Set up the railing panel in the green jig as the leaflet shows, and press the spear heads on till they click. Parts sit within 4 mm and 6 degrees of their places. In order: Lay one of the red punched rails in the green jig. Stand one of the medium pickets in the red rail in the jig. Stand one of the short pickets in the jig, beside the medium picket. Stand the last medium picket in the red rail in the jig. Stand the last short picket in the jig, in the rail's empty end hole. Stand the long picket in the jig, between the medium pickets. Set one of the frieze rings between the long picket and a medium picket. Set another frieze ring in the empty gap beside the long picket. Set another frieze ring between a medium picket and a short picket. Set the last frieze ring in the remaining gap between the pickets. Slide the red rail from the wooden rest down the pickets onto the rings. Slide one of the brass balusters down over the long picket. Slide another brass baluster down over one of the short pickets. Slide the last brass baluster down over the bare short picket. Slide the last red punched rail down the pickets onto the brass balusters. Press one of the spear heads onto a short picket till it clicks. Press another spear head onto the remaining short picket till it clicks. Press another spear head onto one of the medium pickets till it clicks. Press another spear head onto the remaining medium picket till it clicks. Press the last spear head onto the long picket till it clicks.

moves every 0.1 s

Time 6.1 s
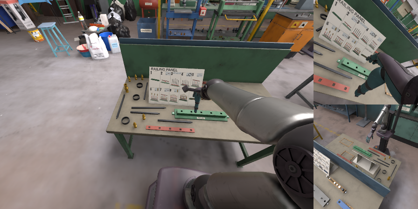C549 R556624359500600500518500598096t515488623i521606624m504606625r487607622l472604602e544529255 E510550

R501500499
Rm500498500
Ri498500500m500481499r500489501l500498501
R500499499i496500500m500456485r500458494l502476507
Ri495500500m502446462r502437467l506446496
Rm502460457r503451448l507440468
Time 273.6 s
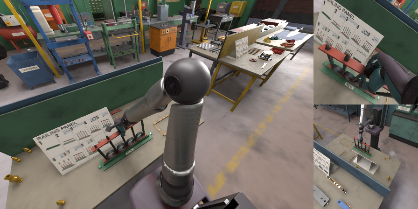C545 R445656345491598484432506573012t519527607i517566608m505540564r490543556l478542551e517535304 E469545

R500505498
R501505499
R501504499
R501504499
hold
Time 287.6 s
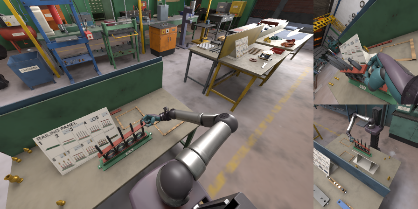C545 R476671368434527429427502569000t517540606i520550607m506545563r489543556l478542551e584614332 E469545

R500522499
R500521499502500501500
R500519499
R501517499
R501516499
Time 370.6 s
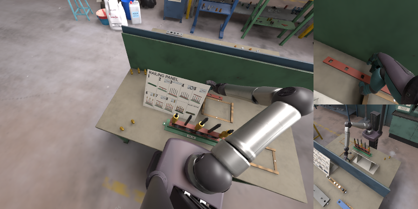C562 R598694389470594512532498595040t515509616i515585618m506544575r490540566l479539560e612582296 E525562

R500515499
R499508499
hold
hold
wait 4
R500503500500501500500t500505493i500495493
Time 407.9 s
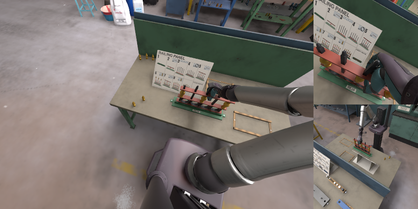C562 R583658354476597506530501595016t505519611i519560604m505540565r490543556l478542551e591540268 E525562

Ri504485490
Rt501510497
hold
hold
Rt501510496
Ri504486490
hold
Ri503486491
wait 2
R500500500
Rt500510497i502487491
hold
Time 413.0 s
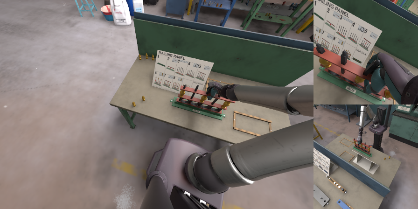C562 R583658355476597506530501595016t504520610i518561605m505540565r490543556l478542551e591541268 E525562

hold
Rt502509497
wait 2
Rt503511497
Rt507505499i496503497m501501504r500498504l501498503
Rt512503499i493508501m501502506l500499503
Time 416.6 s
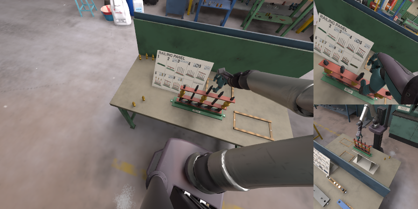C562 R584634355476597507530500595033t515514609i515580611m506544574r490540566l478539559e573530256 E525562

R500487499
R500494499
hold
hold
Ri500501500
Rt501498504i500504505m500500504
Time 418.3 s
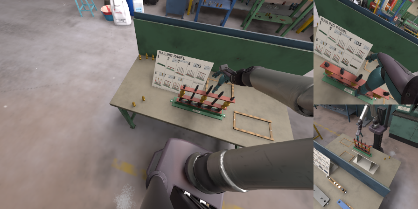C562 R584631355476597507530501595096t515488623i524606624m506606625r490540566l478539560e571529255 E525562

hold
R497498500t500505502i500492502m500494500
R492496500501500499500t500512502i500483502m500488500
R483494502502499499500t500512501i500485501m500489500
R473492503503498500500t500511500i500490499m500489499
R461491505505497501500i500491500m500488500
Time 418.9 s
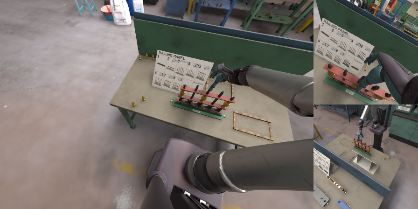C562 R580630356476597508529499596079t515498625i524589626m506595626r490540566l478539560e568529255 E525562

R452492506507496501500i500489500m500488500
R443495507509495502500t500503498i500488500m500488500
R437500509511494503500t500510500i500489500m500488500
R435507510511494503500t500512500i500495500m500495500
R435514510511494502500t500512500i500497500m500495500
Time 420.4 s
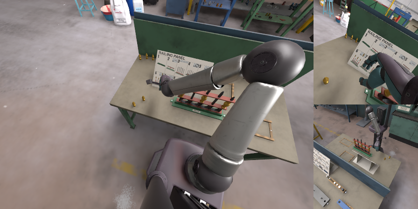C562 R506659371482597519522485596035t515522624i524572625m506572625r490540567l478539560e562548302 E525562

R448547506489507491500
R447546504489507491500
R448542502491506492500
R452537500492505493500
R459530499494503494500
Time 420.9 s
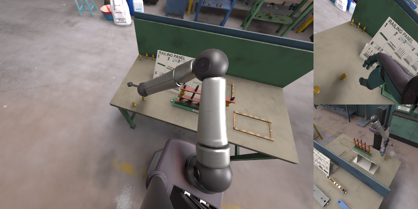C562 R486677372495600506529496596035t515522624i524572625m506572625r490540567l478539560e540566319 E525562

R466523498496502496500
R476516498498501497500
R484509498
R492504498
R497501499500500500500
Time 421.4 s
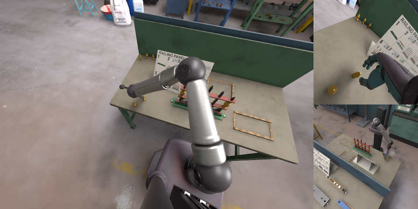C562 R474686372500600501532499595035t515522624i524572625m506572625r490540567l478539560e531575322 E525562

hold
hold
hold
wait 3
R501505499
R501512499
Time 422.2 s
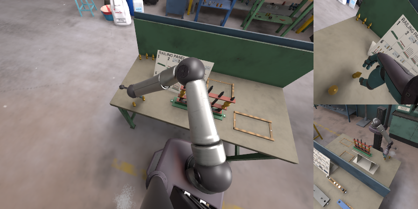C562 R474687372500600500532499595035t515522624i524572625m506572625r490540567l478539560e530576323 E525562

R501522499
R501529499
R501530499
R500527499
R500520499
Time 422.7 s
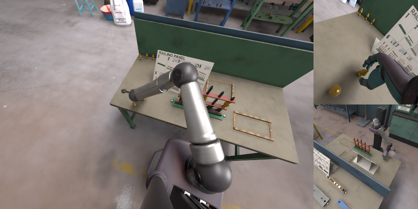C562 R474697372500600500532500595035t515522624i524572625m506572625r490540567l478539560e527583325 E525562

R500514499
R501507499
hold
hold
hold
Rt500504500i500496500m500496500
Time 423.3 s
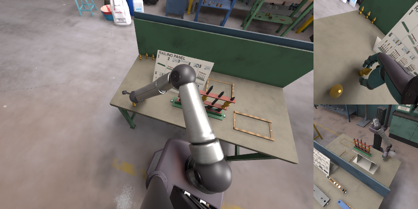C562 R474701372500600500532499595035t515522624i524571625m506572625r490540567l478539560e526586326 E525562

hold
Rt500504500i500496500m500496500
Rt500503500i500496500m500496500
Rt500503500i500496500m500496500
Rt499503500i500496500m500496500
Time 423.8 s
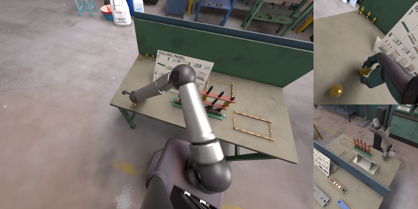C562 R474701372500600500532499595022t516528624i524564625m506565625r490540567l478539560e526586326 E525562

Rt499503500i500496500m500496500
Rt500503500i500496500m500496500
Rt500503500i500496500m500496500
Rt500498500i500496500m500496500
Ri500495500m500496500
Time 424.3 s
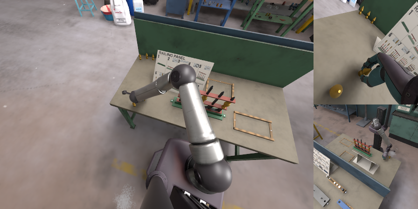C562 R474701372500600500532499595013t515531624i524559625m506559625r490540567l478539560e526586326 E525562

Ri500495500m500501500
Ri500495500
R500499498t500502500i500499500m500499500r500500499
Rt501508499i499498499m500495499r500500498l501500499
Rr500500497l501500497
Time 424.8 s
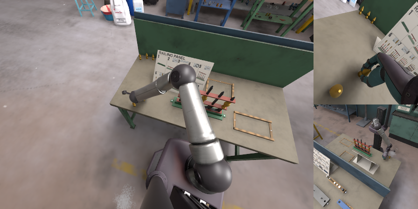C562 R474701372500600500532499595009t515532624i524555625m506557625r490540565l479539559e526586326 E525562

Rt501507499i499497499m500496499r500500497
Rt500506498i499495498m500495498r500500497l500500497
Rt500507498i499494498m500494498r500500497
Rt500509498i499493498r500500497l500500498
Rt501510497m500495498r500500497l501501498
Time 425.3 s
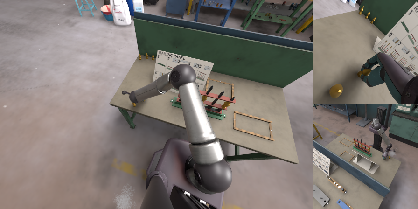C562 R474701372500600501532499595007t515533624i524554625m506555625r490540561l479539555e526586326 E525562

Rr500500497l501501498
Rr500501498l500501498
hold
R500498499r500501498l500501498
R500495499
R501489499500500501500
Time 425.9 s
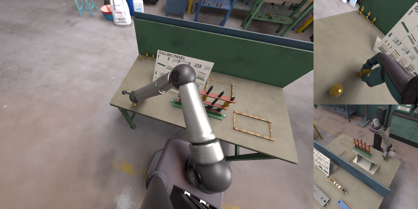C562 R474701372500600500532499595006t515533624i524554625m506554624r491541557l479541552e526585326 E525562

R503481499r499501499l500501499
R507471498501498501500
R512461498502494501500
R520454497504489502500t502512496i498493497m500496498r500502500
R529449497506485502500t502514496i498492497m500495498
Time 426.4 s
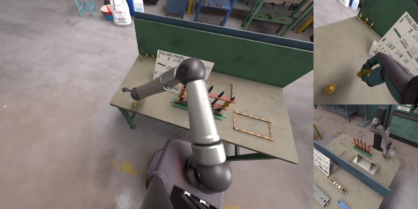C562 R477691372499600502528498596005t515534624i524554625m506554624r490542556l478542551e533575323 E525562

R537447497507480503500t502515495i498492496e549450476
R543446496507476502500i498491496m499494497e555449469
R547446496507473502500
R548446495507471501500
R548446494507471500500
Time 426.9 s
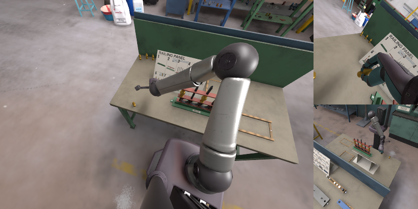C562 R492668371493599511496489599004t515535623i524553625m506553624r490543556l478542551e555553308 E525562

R547446494507470498500
R547446493507470497500
R547446493506469495500
R549448492505469494500
R551451491505468493500
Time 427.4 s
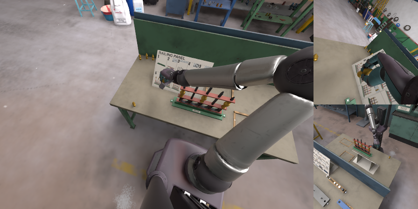C562 R512645369491598518453480586004t515535623i524553625m506553624r490543556l478542551e572539284 E525562

R554457491504467493500
R557464492502466493500t503515496e530500470
R557475492500467493500e525505484
R553487493499469494500e524510496
R545500495498474495500
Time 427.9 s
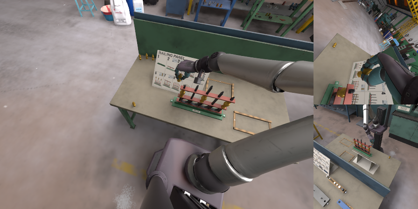C562 R537630365494598517414486549004t515535624i524553625m506553624r490543556l478542551e585538272 E525562

R535510497498480497500
R524516498498486498500
R513517499
R505514499
R501509499
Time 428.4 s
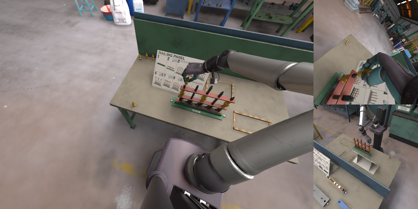C562 R547636364494599514406490531004t515535624i524553625m506553624r490543556l478542551e592544276 E525562

R500505499
hold
hold
hold
Rt504515495i497490497m500494498
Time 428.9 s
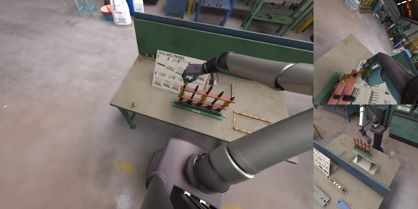C562 R547637364494599514406490531004t515535624i524553625m506553624r490543556l478542551e593545277 E525562

hold
hold
hold
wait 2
R500500499
R499501500
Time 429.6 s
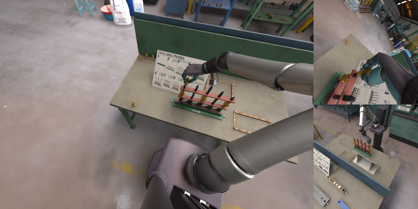C562 R547637364494599514406490531004t516535624i524554626m506553625r490543556l478542551e593545277 E525562

R499502500
R498504501500500499500
R499505500
R499506500
R499507499
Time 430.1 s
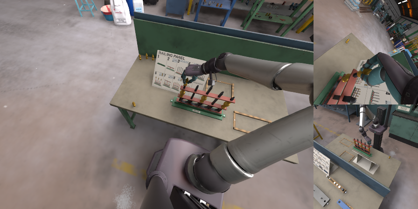C562 R547639365495599513406491532004t516535624i524554626m506553625r490543556l478542551e593546279 E525562

R500507499
R500507498
R501508498
R501509498
R501510498t502515494i497489495m500496498
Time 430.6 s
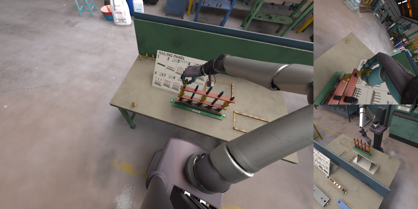C562 R546642365495599514406490531004t516535624i524554626m506552625r490543556l478542551e594547280 E525562

R501508498
R501507498
hold
hold
R500499499500500500500t501516495i498491496m500497499
hold
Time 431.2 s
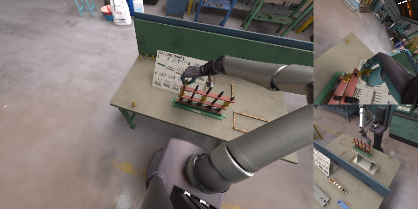C562 R547642366494599514406490532004t516534623i524553625m506552624r490543556l478542551e594547280 E525562

hold
R500500499
hold
R500499498
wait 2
R500499499
Rt501511496i497492497m500497499
Rt500504499i499497499m500499500
Rt500499500i500501500m500501500
Rt500497500i500503500m500504500
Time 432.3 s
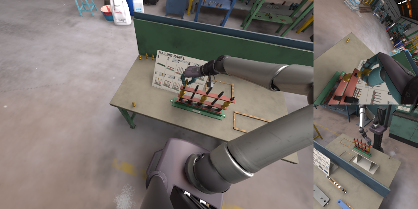C562 R546642365494599514406490532006t516534624i525554625m506553625r490543556l478542551e594547280 E525562

Rt500495500i500505500m500505500
Rt500485500i500516500m500518500r500498503l500498503
Rt500489500i500516500r500499503l500499503
Rt499495500i499510500m500511500r500498506l501498506
Rm500502500r500499503l500499504
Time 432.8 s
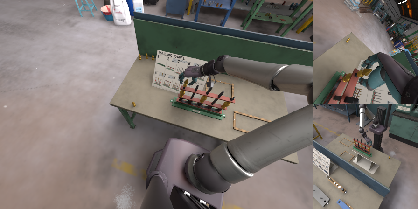C562 R546642365494599514406490532036t515521624i525571625m506572625r490542560l478540554e594547280 E525562

Rr500500502l500500503
Rr500500502l500500502
Rm500500501
Rr500500502
Rr500500502l501500501
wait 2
R501500498r500499501l500499501
R501499498
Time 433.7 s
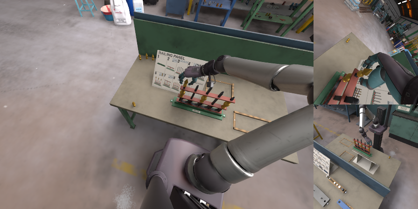C562 R547642365494599514406490532034t515522624i524571625m506571626r490541565l479539559e594547280 E525562

R501491498
R500480499500499500500
R497467499499499499500
R492460500498499498500
R482461500495500496500
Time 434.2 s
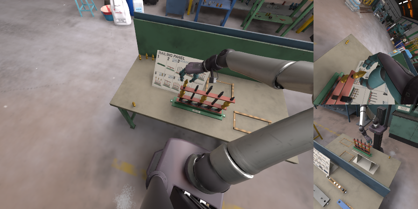C562 R546633365495599513405491531034t515522624i524571625m506571626r490540566l479539560e590543277 E525562

R471469502494500494500
R457484502492500493500
R448499503492500492500
R442515502493500492500
R440527501496500492500
